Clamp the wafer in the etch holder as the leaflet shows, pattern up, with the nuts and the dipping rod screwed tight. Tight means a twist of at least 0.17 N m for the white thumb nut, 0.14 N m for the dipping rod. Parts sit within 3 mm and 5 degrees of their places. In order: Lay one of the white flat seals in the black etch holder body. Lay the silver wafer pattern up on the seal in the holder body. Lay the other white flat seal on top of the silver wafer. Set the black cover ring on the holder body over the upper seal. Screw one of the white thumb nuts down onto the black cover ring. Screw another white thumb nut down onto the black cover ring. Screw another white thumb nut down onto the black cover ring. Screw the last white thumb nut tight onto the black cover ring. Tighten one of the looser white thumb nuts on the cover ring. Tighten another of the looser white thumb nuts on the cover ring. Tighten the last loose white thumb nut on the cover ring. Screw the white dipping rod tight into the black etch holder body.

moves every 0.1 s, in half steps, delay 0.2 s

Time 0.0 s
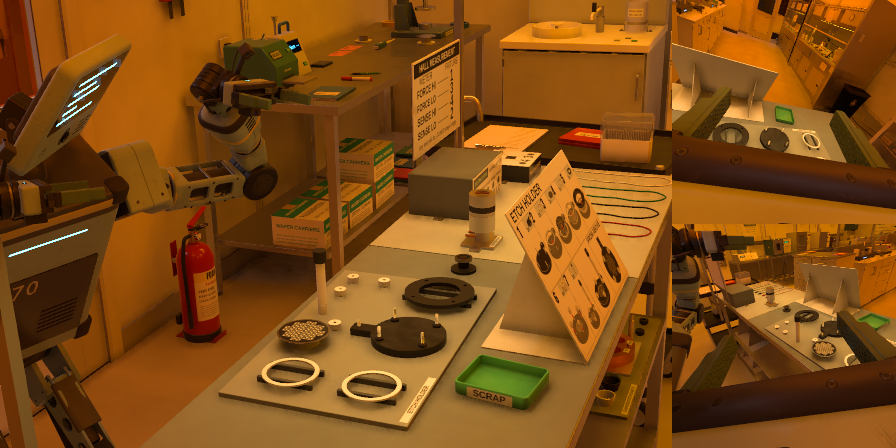C520 R390626653589508545545484412110e324679581 L473608725577508437438488422110e443667802

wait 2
R507504499497500503500
R514512497494498508500
R524520495491498511500
R534528492487496516500e500482494
R539536488483494521500e502472494
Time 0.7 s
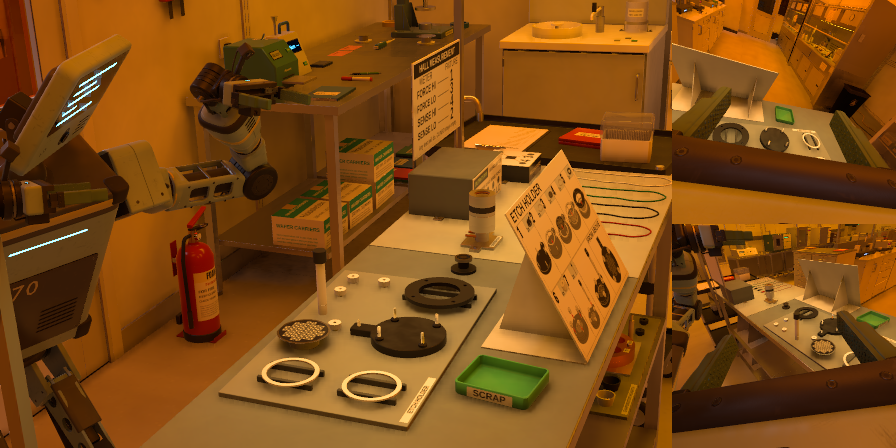C520 R392627652589511545546484413110e324679580 L473608725577508437438488422110e443667802

R543544485481494525500e501470492
R545552480480492527500e502466494
R546556472479490530500e502464494
R544560466478490532500e502458494
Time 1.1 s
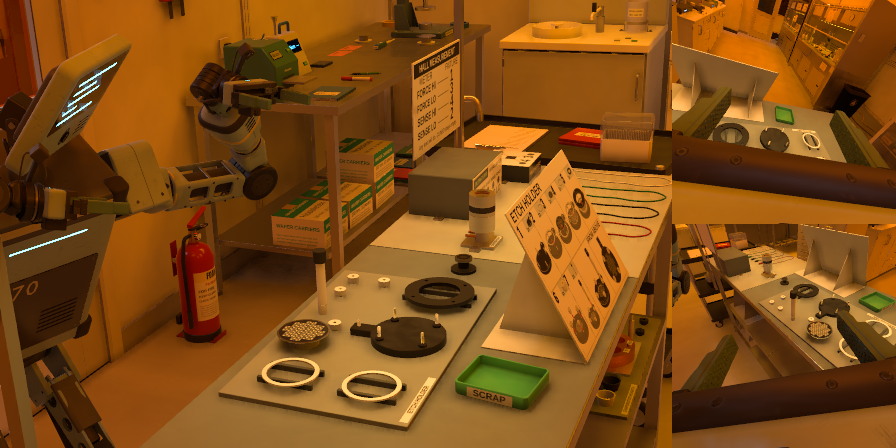C520 R400635650584529546552481417110e325673579 L473608725578508437438488422110e443667802

R541562458478490532500e503454497
R536562450480488533500e500454496
R531560441484486533500e499450497
R525556435487488531500e497452497
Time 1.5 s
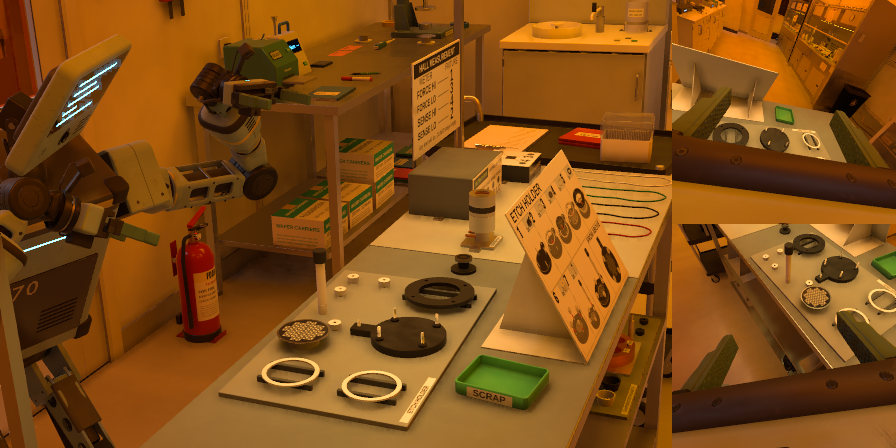C520 R410648643570555545563482425110e325665578 L473608725578508437438488422110e443667802

R519546428489490528500e496454498
R513538421492490525500e496452500
R508528417496492520500e489450500
R505522415498494514500e489456500
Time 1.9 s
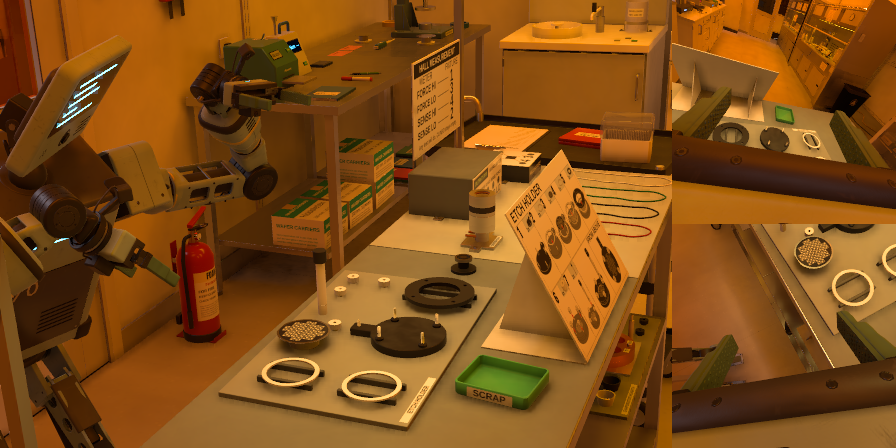C520 R416661627548575545574492434110e325652578 L473608725577508437438488422110e443666802

R500510416500496511500e488460502 Le501500498
R495502418501498509500e490462502 Le500500500
R493496423e490466502
R492492430502500501500e490470502
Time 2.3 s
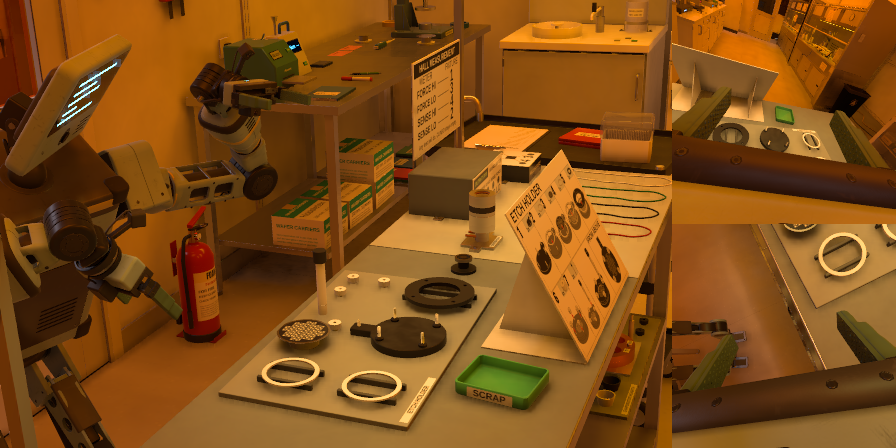C520 R416665610539580546578499437110e323645578 L473608725577508437438488422110e444667802

R491490438e490476502
R490488446501500498500e490478502
R492488458501502498500e490482502
R496490468501502498500e497486503
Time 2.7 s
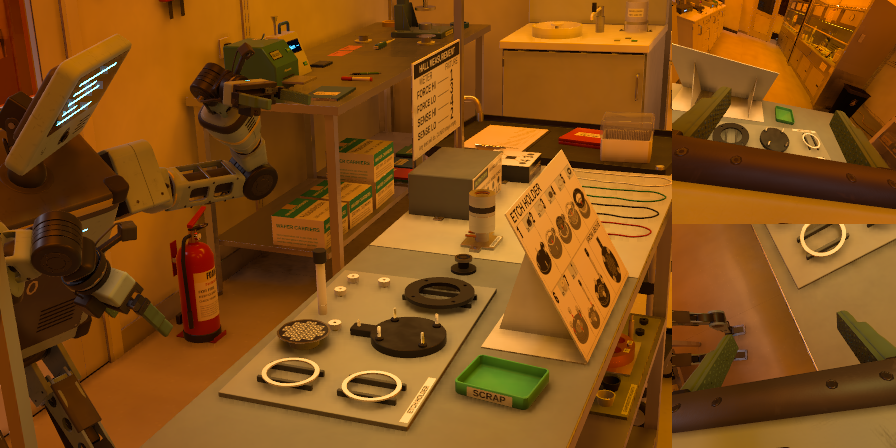C520 R415663595537580548578501437110e321639578 L473608725577508437438488422110e443667802

R497494481
R499498493
hold
hold
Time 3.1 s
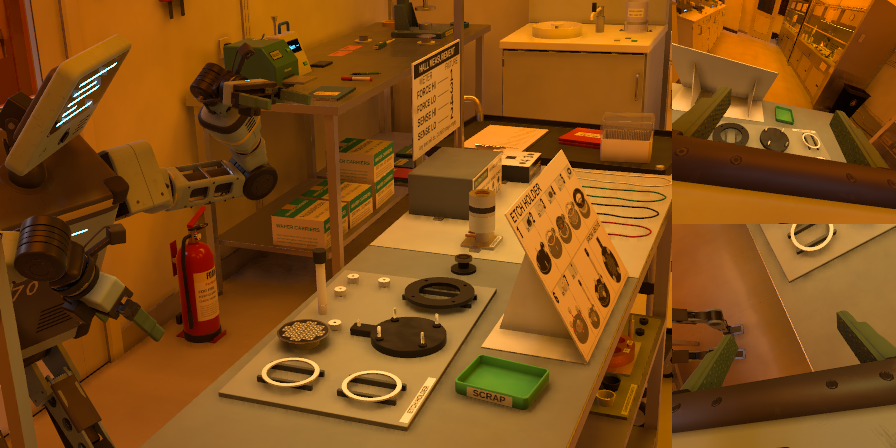C520 R413661587538579548578501437110e320636579 L473608725577508437438488422110e443667802

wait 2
L501502498
L504504495499502502500
L506506492498502504500
L508508490498502506500e505504493
L509510489498502506500e507504488
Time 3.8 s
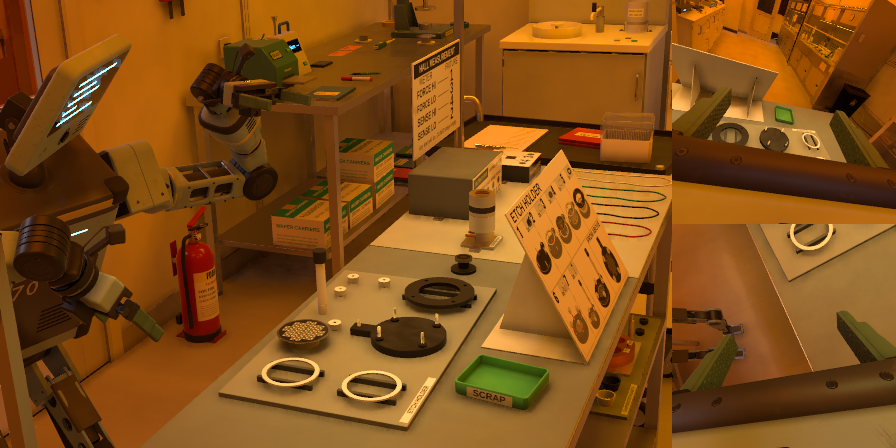C520 R413661587538579548578501437110e320636579 L473608724577508437438487423110e444667802

L511512485500504506500e508510490
L512516481499504508500e507504488
L512516477499504508500e510506487
L513518473498506510500e511508483
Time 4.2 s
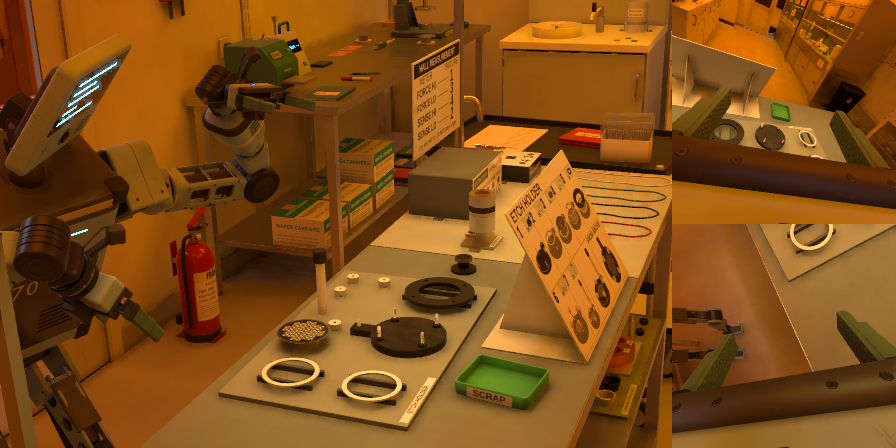C520 R413661587538579548578501437110e320636579 L475611721575511435437483424110e445668799

L513520469498506510500e511508483
L513522464498506510500e512508481
L512524460498508510500e514510476
L511524457498508510500e515510474
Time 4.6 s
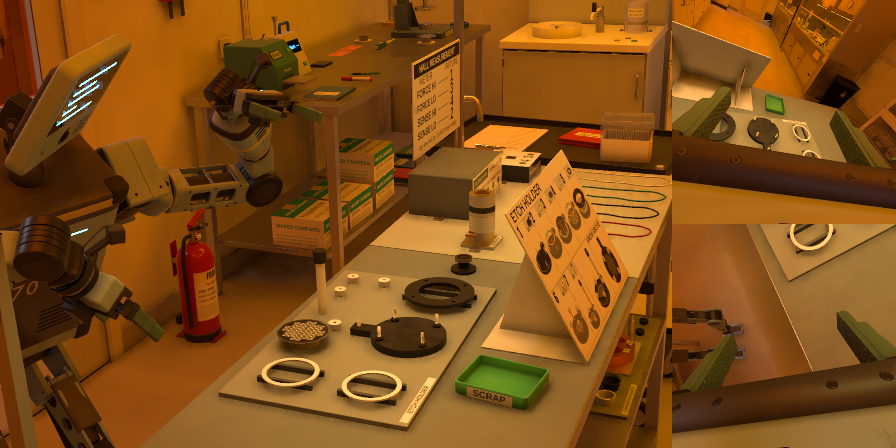C520 R413661587538579548578501437110e320636579 L478615715571516432435477427110e448670796

L509524452500508511500e518508473
L504524448499510513500e517502470
L504526443499510513500e517502470
L501528440502510510500
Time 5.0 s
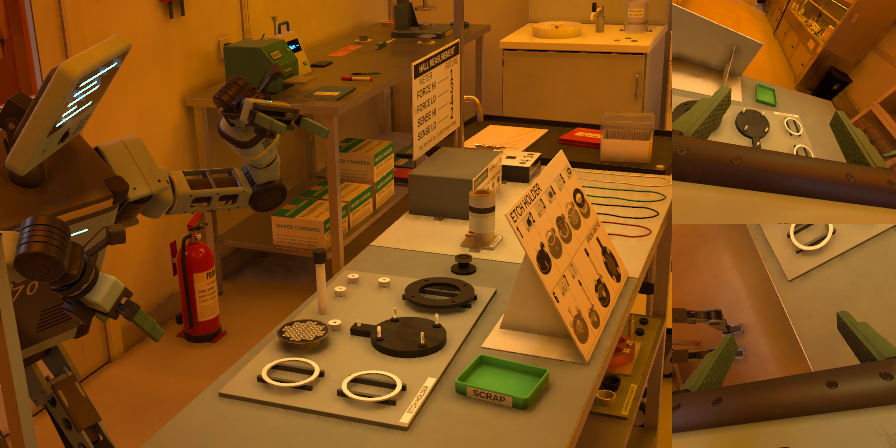C520 R413661587538579548578501437110e320636579 L481620705565521427433471431110e451671789

L498528436502510510500
L494526435502510510500e517494464
L491528433505512509500e516488467
L487528432506512507500e516488467
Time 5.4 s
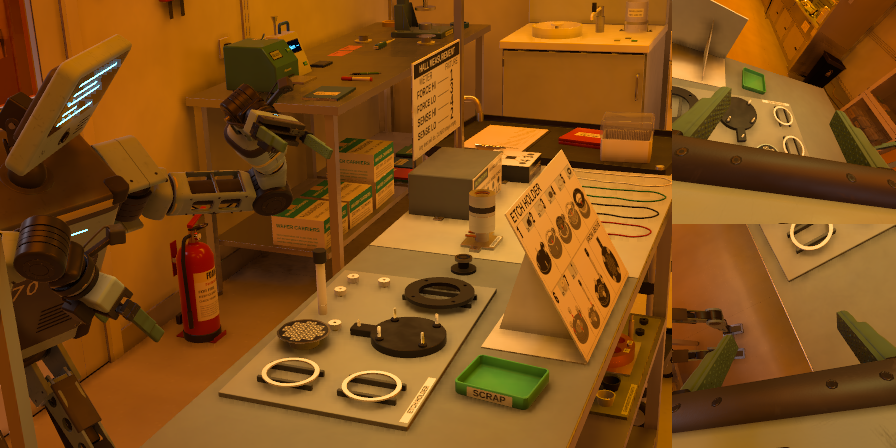C520 R413661587538579548578501437110e320636579 L481626691558527423431466436110e455671782

L485528431508510508500e517486464
L483528432508508506500e516482461
L480528433509508504500e514480465
L479530435509510504500e512478466
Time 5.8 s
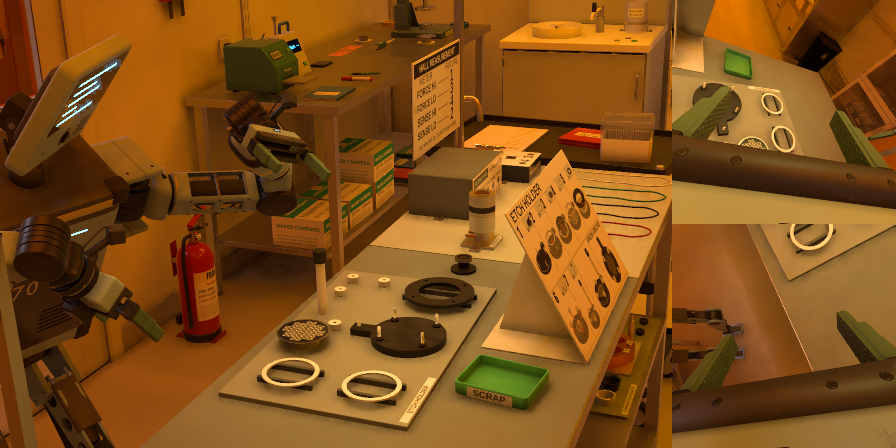C520 R413661587538579548578501437110e320636579 L478632678551533420428465440110e458668776

L479530440510508502500e511476463
L481530442511506500500e510474465
L479530446512506498500e508466471
L481528451512506498500e506468470
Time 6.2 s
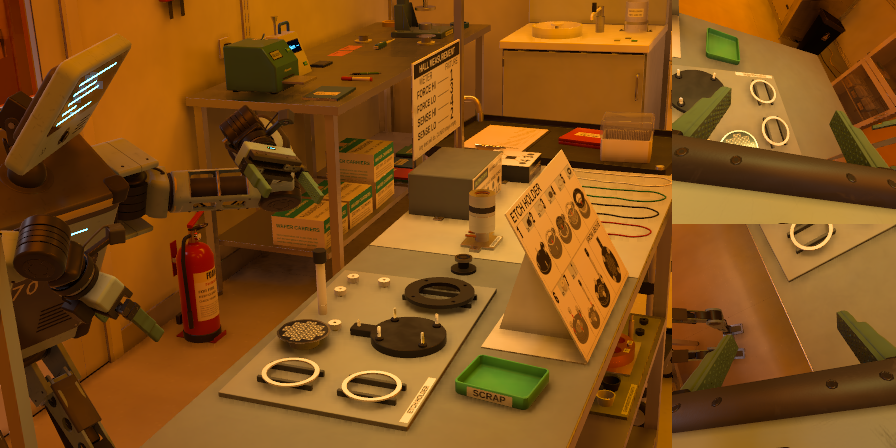C520 R413661587538579548578501437110e320636579 L474638664545540420425468442110e461663767

L483530456513504499500e505468467
L484530459512502496500e503464471
L489528463513502495500e503468477
L493528471513502495500e500466478
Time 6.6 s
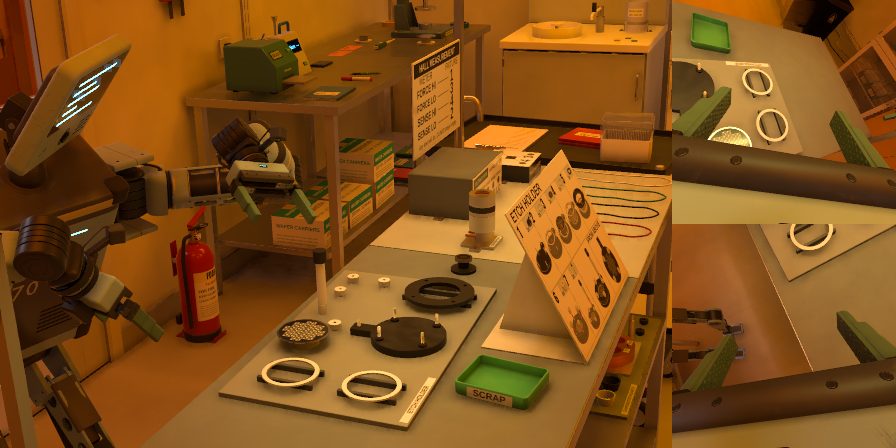C520 R413661587538579548578501437110e320636579 L470645653543547423423474442110e463657760

L495526474511500494500e499466480
Re500500500 L498524480511498494500e499470482
L499522482510498496500e498472484
L502520486509498495500e496470488
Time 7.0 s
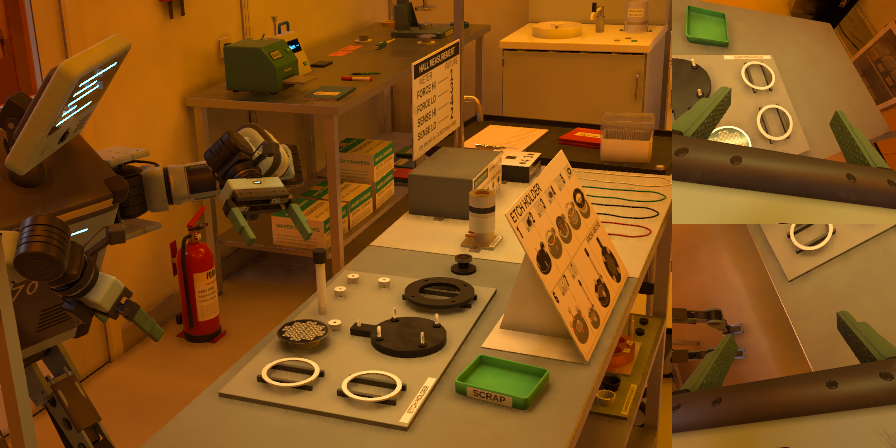C520 R413661587538579548578501437110e320636579 L469652645545553428422485440110e463648754

L505518489509498493500e497472492
L506516492509498493500e496476488
L507514494507498494500e497482492
L508510497506498496500e496480494
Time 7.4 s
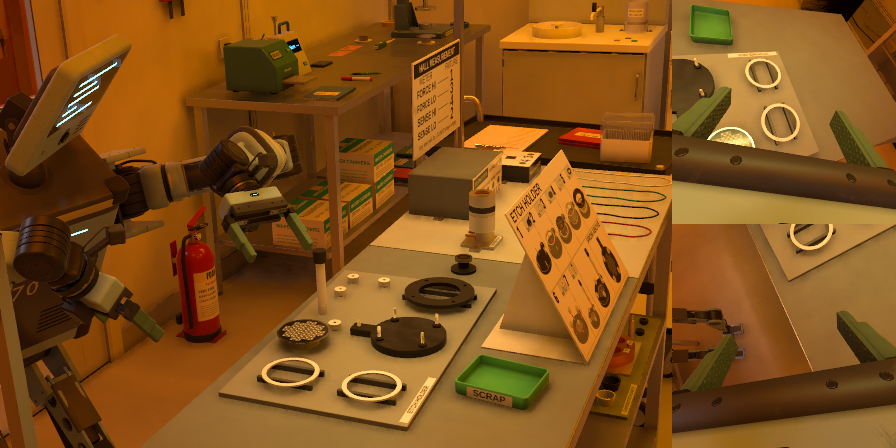C520 R413661587538579548578501437110e320636579 L469656642548556432422492438110e462643752

L507510499506498496500e496482494
L505506498503498497500e497486497
L503506499503498497500e498492495
L503504499e499494497
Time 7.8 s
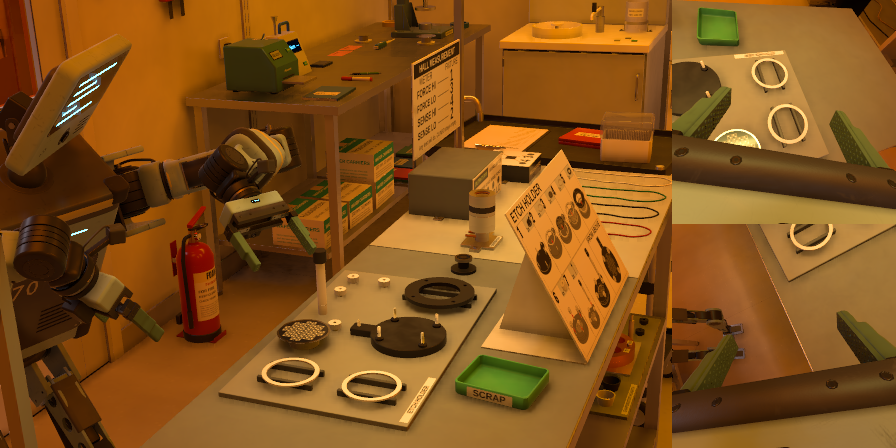C520 R413661587538579548578501437110e320636579 L471659641552557436423498436110e462638751

hold
L502500501
hold
hold
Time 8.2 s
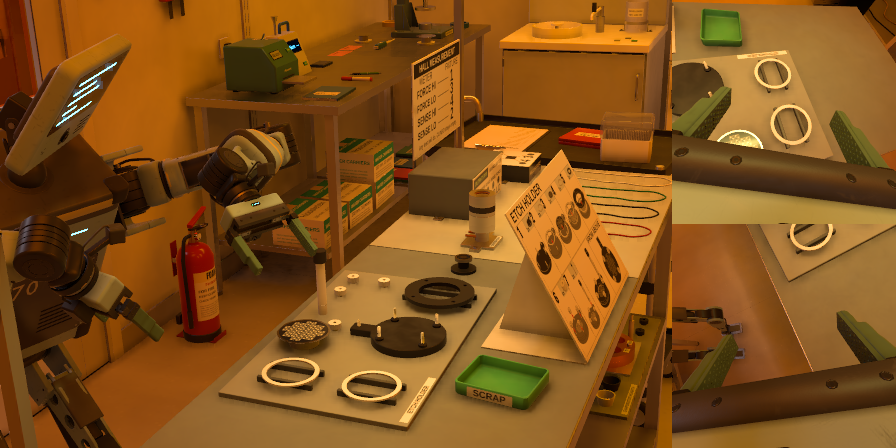C520 R413661587538579548578500437110e320635579 L471659641553557437423500436110e461637750

hold
B503502502
B510507507
B519513514
R508502501500500500500 B529520521
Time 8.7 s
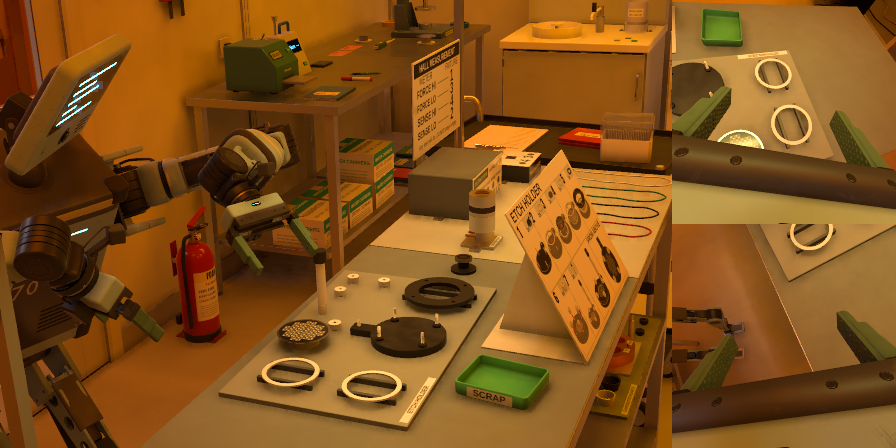C520 R414661588538579548578500437110e323635579 L472659642553557437424500435110e463637751

B537526527
R504502500 B543530532
B547533536
B549536538
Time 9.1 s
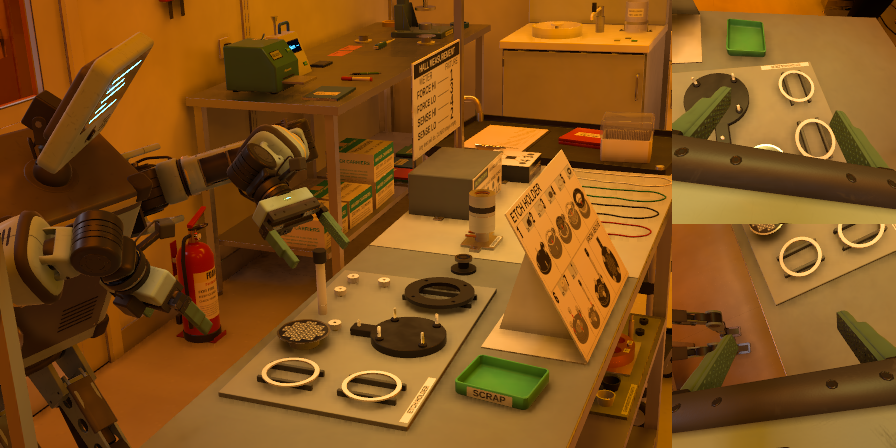C520 R439661592535579551582500443110e352635576 L493659650557557441428500430110e478637760

B550536538
B549535537
B546533534
B541530531
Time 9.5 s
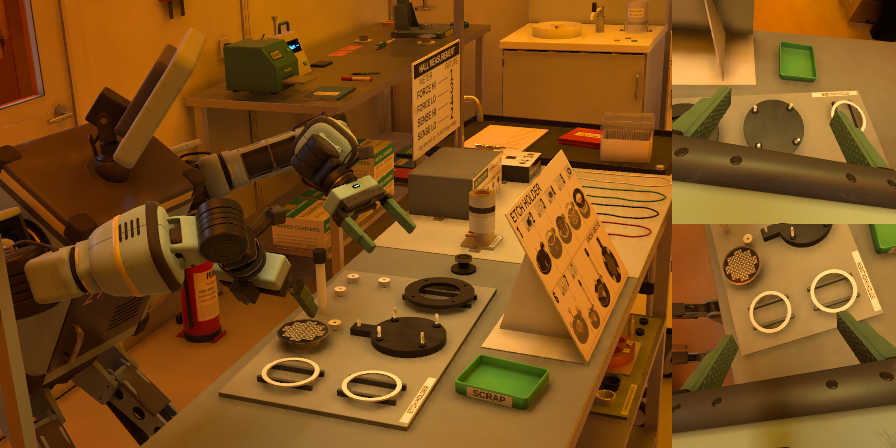C520 R475661602530579554587500451110e384636577 L523659665563557447436500423110e494637771

B535525526
B527519521
B518512514
R494498498 B508506507
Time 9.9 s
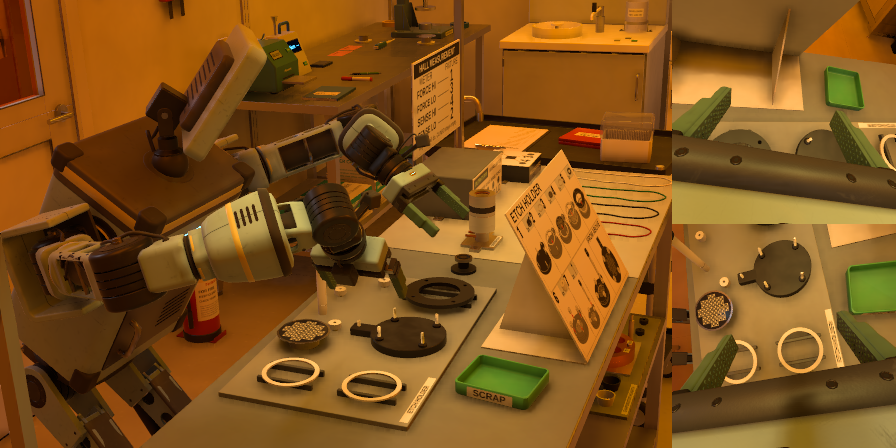C520 R508661615524579556592501460110e419635581 L550660682567557453443499418110e510637784

hold
hold
hold
hold
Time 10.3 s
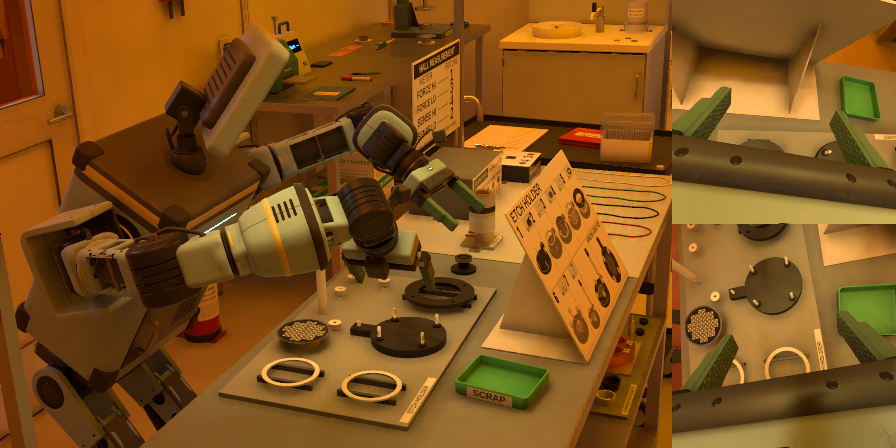C520 R516661619523579557593500462110e429636583 L556659687569557455446500416110e514637788

hold
hold
hold
R482512501 L496524516503502503460
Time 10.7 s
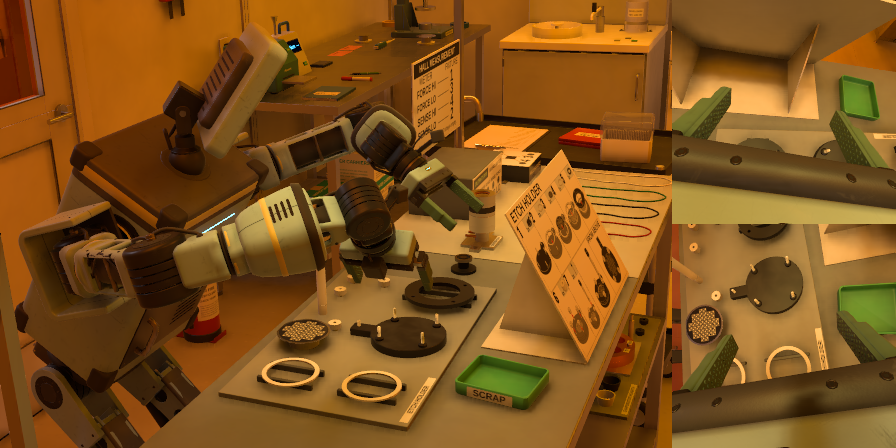C520 R516661618523579557593500462110e428636583 L555659687569557455446500416110e514637788

R462528504500502500500 L494552534504504506460
R439544505 L491578553507506509460
R423554507500502500500 L487594564509508510460e480540565
R414560508500504500500 L485602567508510512472e473538565
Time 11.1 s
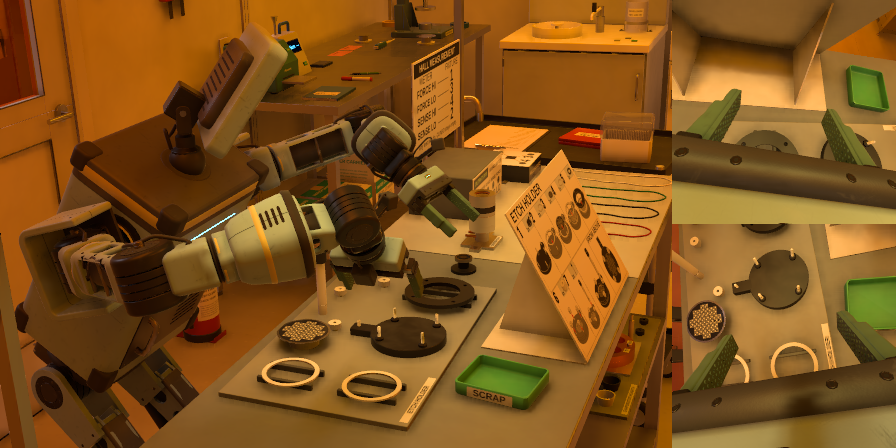C520 R508666619524579557592500461110e420638577 L554669694565562455443500418076e512642795

R412560509e413526464 L489598565508510512500e474534563
R412560509500502500500e413522470 L491578553507508509500
R413560507502502501500 L493556538506504507500
R415562506502502501500 L496532520
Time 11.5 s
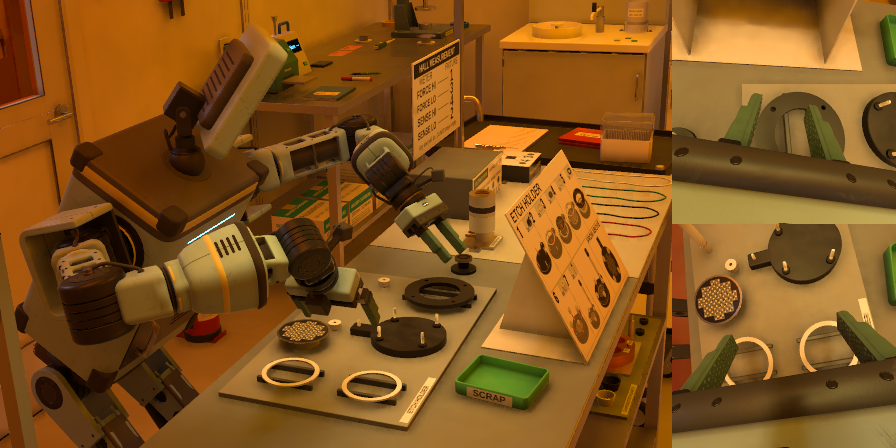C520 R489679621526579556591499459110e402644569 L551689707557569455438500422048e507650808

R422556507500502500500
R438544505499502502500
R457530504
R480516502 L500500500
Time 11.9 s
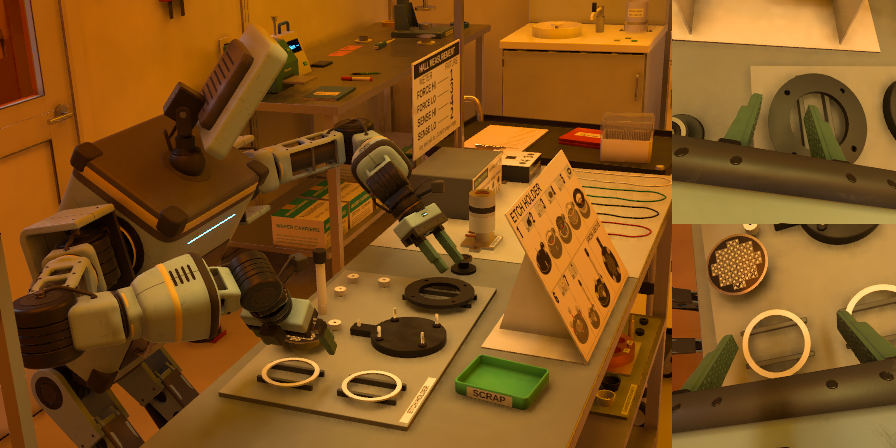C520 R474691622527579555590499457110e389649566 L551693710555570456437500422048e505652810

hold
R500500500500500500500
hold
R501502503 L501502498
R505518509502500501500 L507514494502502501500
R507534514 L515528491504502502500
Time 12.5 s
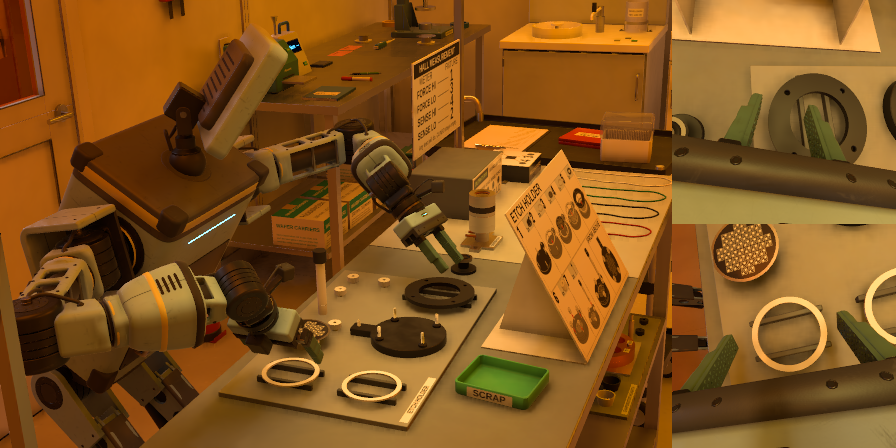C520 R470694623527579555590500457110e383651566 L551693710555570456438500422048e505652810

R507534509 L511532494
R503526503e506500500 L503530497
R500518500 L500520500
R500510500 L500514500
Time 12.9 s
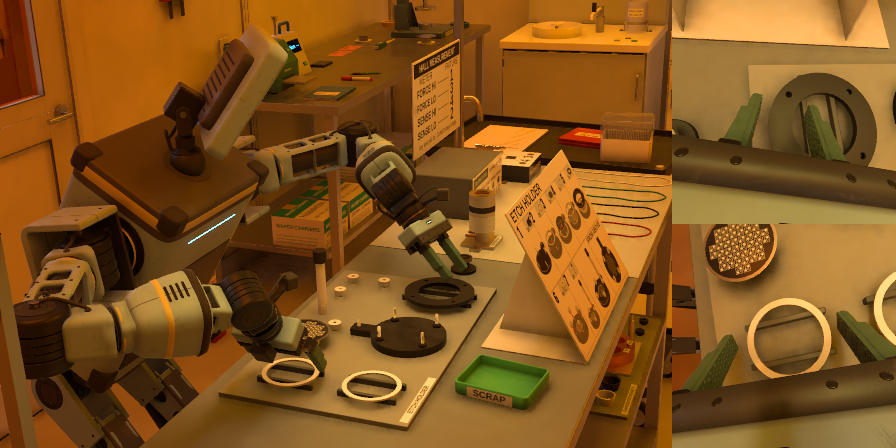C520 R471699625526579556590501457110e385653566 L553698708554572456437501423048e507653808

R500508500
L500502500
hold
hold
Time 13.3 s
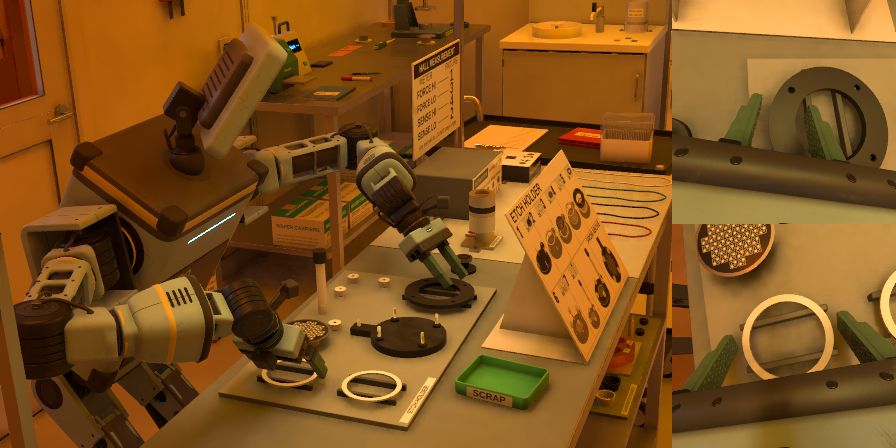C520 R471702625526579556590501457110e385653566 L553702708555572456437501422048e507654808

R500498500500500500487 L500500500500500500475
hold
hold
hold
hold
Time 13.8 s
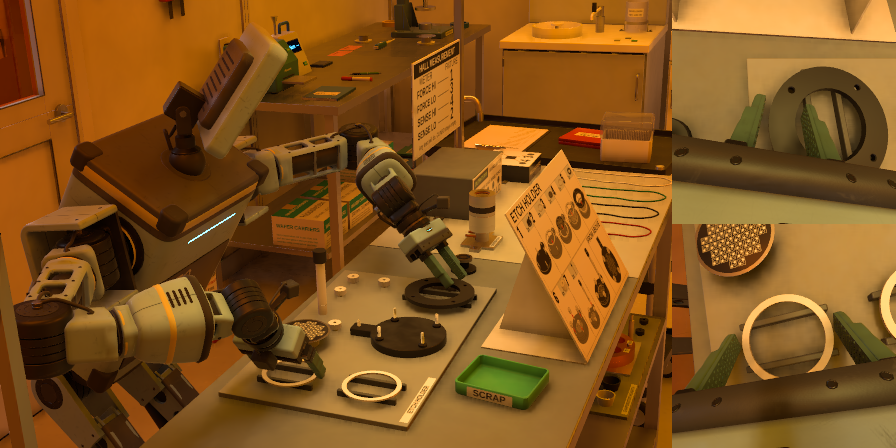C520 R471702625526579556590500457099e386653566 L553702708555571456437501422028e507654808

hold
R504488502 L500490500499500502493
R509468504 L500472500499500502504
R532456517 L505450493
R565456536500502500500 L511436483498500499500e509472484
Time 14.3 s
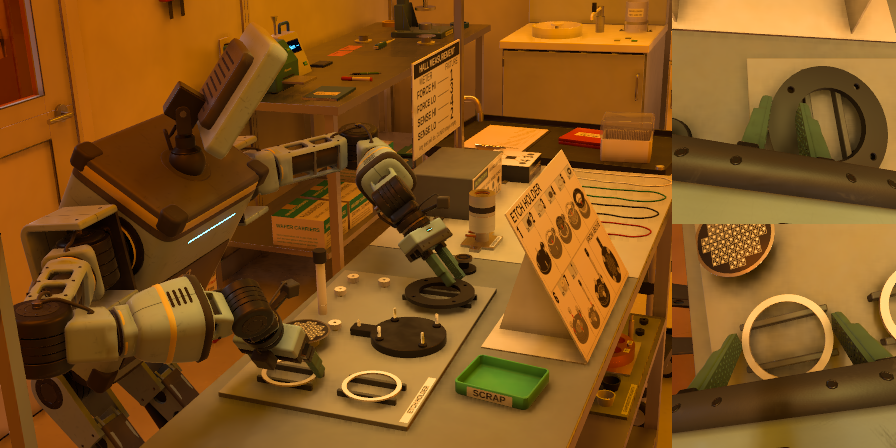C520 R471701625526579556590501457099e386653566 L553701708554572456437500422028e507654808

R592466549 L518428473e511464474
R605476554 L522424468498500499500
R606484557500502500500 L519432471
R606488557e608482547 L513448479
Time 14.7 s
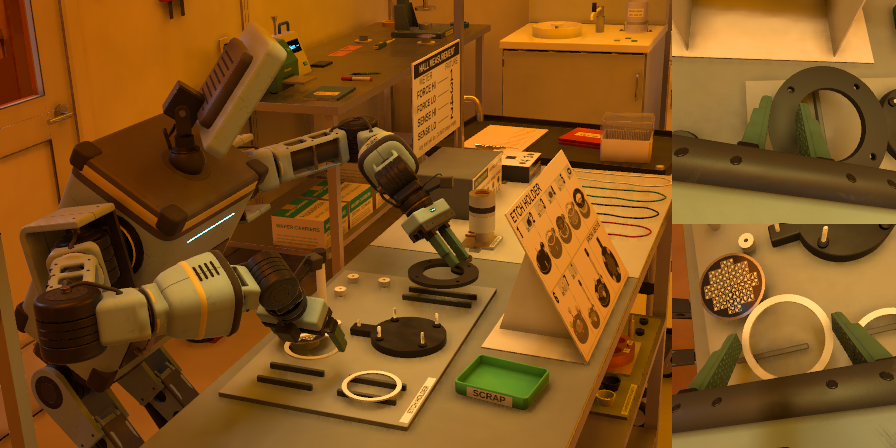C520 R487692633526579556590501456099e407647570 L556686704554571456437500423028e509647803

R605496556499502497500 L507470488
R603506555499504497500 L504488495498500499500
R589514547
R568514535
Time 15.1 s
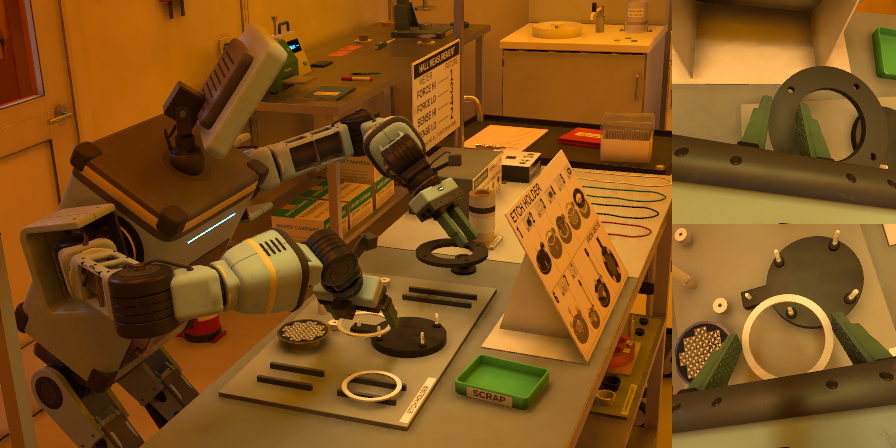C520 R507689644527579555590500456099e425645578 L558677700554571456437500422028e511644799

R542510519
R517506507
hold
hold
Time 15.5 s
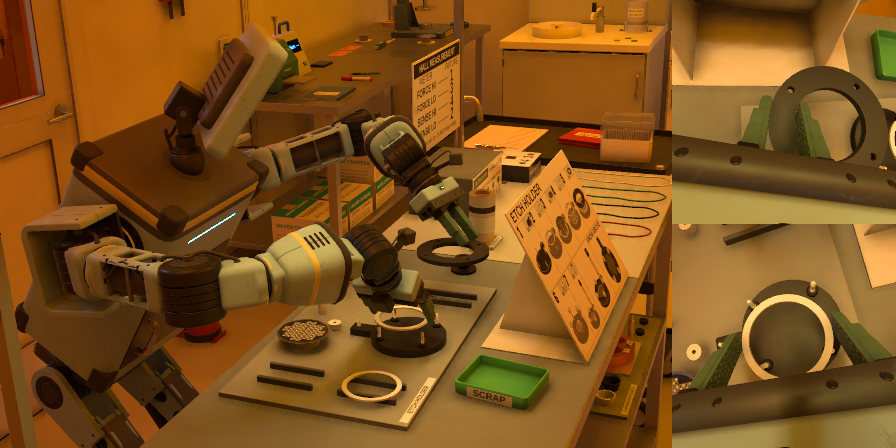C520 R522692652528579555589500454099e438647588 L559677700555571455437500422028e511644800

hold
hold
R507502509500502500500
R513506521
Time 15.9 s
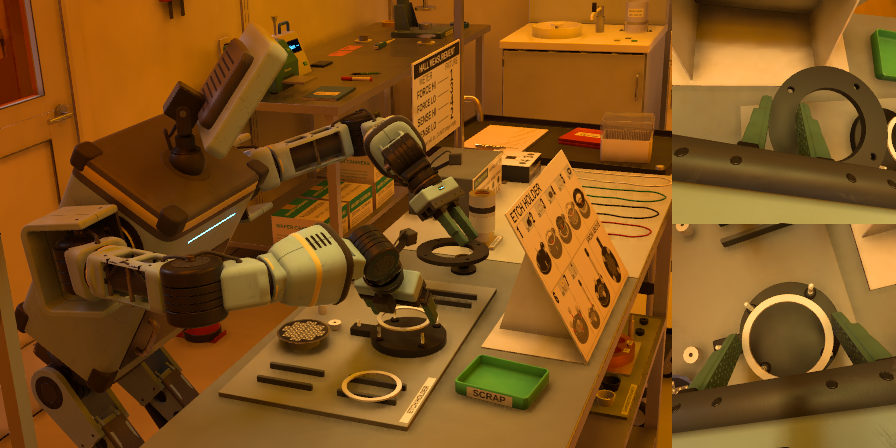C520 R523692653528579555589500454099e439647588 L558677700555571455437500422028e511644800

R510522517500502500500
R504534506
R500530500
R498522499e502504501
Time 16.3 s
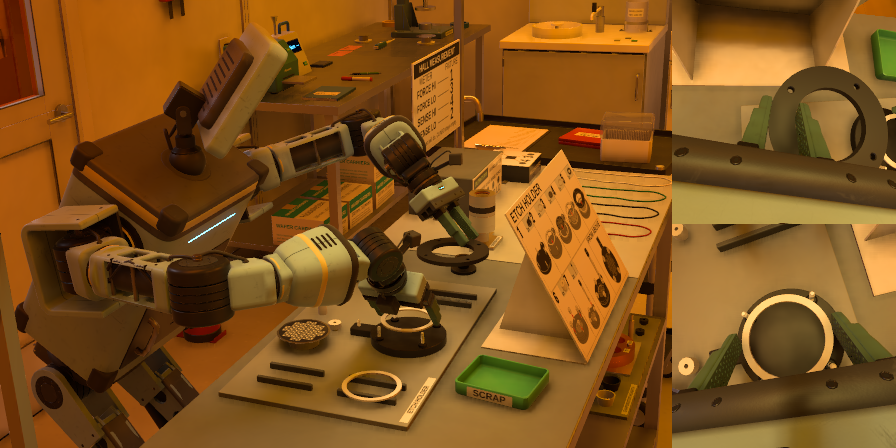C520 R525696655529579554588500453099e441648590 L558677700555571455437500422028e511644800

R500514500
R500510500
hold
hold
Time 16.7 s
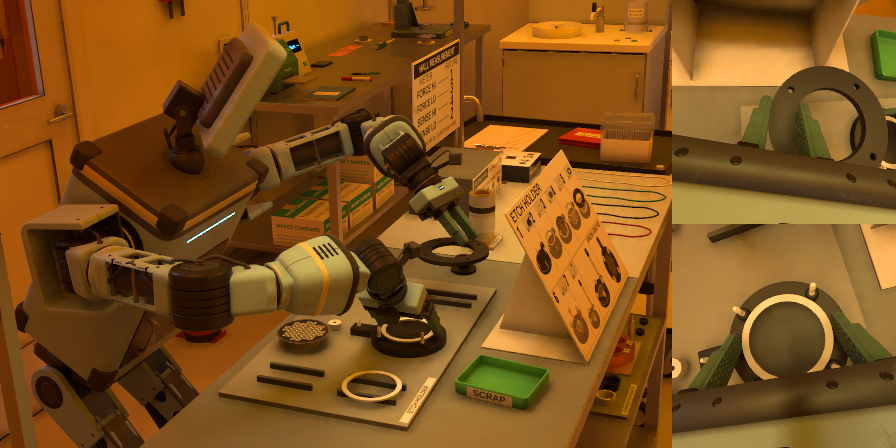C520 R525700655529579554588500453099e441650590 L558677700555571455437500422028e511644800

hold
R500500500500500500511
hold
hold
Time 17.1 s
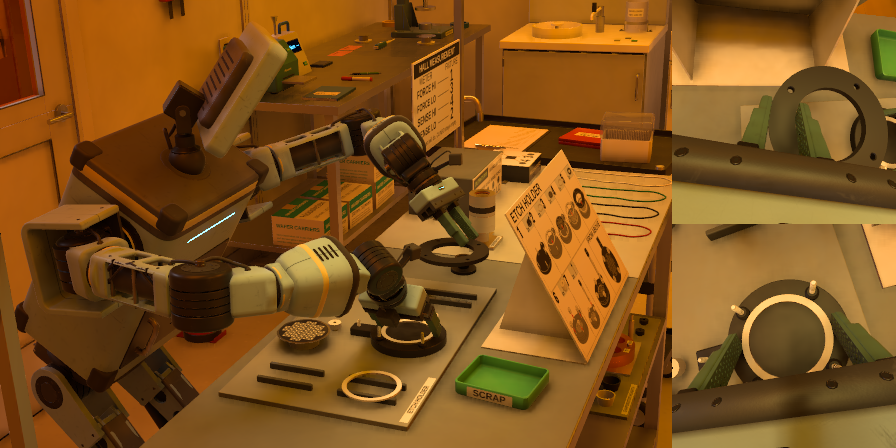C520 R525700655529579554588500453101e441650590 L558677700555571455437500422028e511644800

hold
R500488500
R500466500
R483456499503500499500
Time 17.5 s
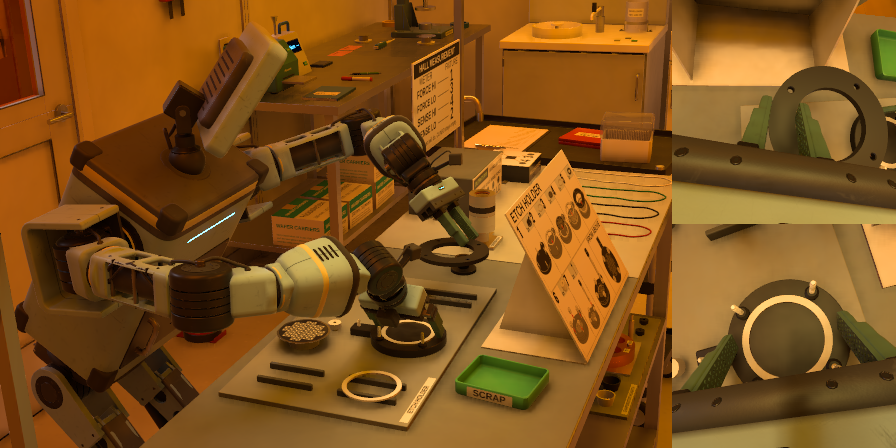C520 R525700655529579554588500453110e441650590 L558677700555571455437500422028e511644800

R452462500505498498500
R423476498508496497500
R401486498511496494500
R390492498513494495500e413502443
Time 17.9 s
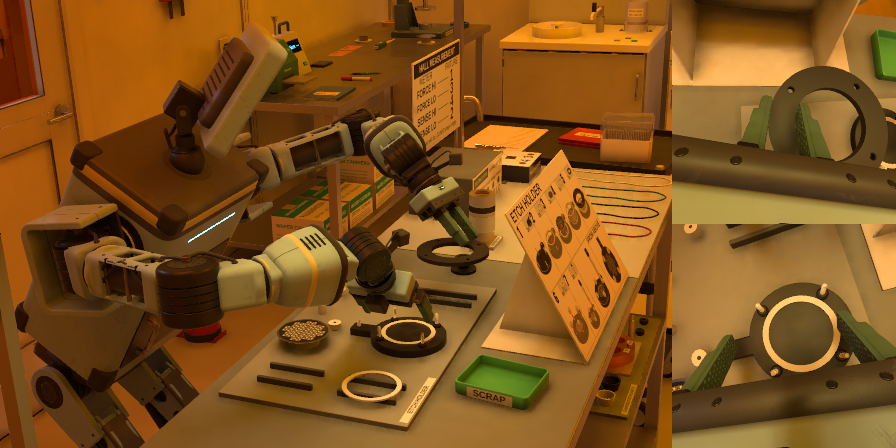C520 R515692655530576557589500454110e433647584 L558677700555571455437500422028e511644800

R386494498513494495500
R390496500513494495500
R392498501512494496500
R407496501510496498500
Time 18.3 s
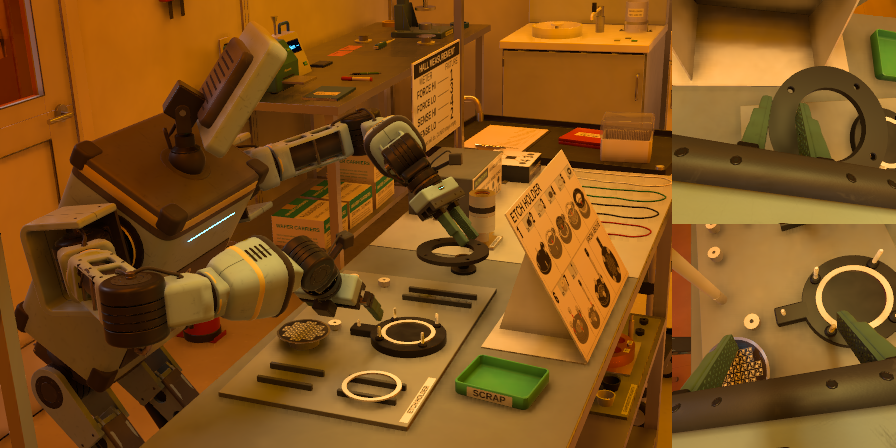C520 R494690655531570564590499457110e419647574 L558677700555571455437500422028e511644800

R431496500508496497500
R459500500
R482502501
hold
